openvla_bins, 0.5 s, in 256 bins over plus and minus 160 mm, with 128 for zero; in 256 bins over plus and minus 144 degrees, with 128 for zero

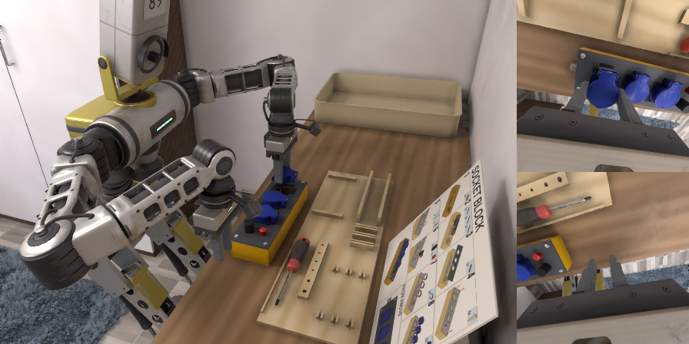R -72 156 866, 4 86 51, -40 48 -78, 24. L 65 3 1158, 4 86 51, -39 49 -78, 50. Base. Camera 707, -4 -86 -51

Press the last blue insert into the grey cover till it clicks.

128 128 128 128 128 128 55 128 143 136 128 128 128 92 128 128 128
